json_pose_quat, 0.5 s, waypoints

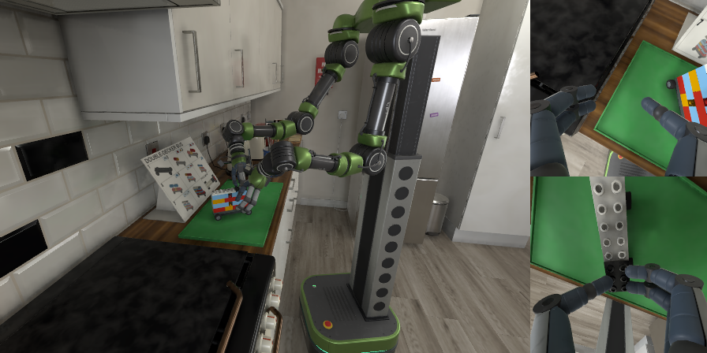R 580 98 1037, -1 3 -100, 28 -96 -3, 15, tips 0 -16 128, 12 17 131, -12 16 131. L 581 297 1060, 58 8 -81, 14 -99 0, 60, tips 0 39 137, 12 -38 138, -12 -38 138. Base. Camera 557 1092 1460, -8 -93 -35, -100 9 0
{"right": {"position": [0.580, 0.098, 1.037], "rotation": [0.017, -0.990, -0.139, 0.001], "gripper": 0.015, "thumb": [0.000, -0.016, 0.128], "index": [0.012, 0.017, 0.131], "middle": [-0.012, 0.016, 0.131]}, "left": {"position": [0.581, 0.297, 1.060], "rotation": [0.021, -0.948, -0.069, -0.308], "gripper": 0.060, "thumb": [0.000, 0.039, 0.137], "index": [0.012, -0.038, 0.138], "middle": [-0.012, -0.038, 0.138]}, "base": [0.000, 0.000, 0.000]}

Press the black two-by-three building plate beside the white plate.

{"right": {"position": [0.578, 0.097, 1.015], "rotation": [0.002, -0.990, -0.140, 0.001], "gripper": 0.000, "thumb": [0.000, 0.000, 0.119], "index": [0.012, 0.003, 0.124], "middle": [-0.012, 0.003, 0.123]}, "left": {"index": [0.012, -0.037, 0.138]}}
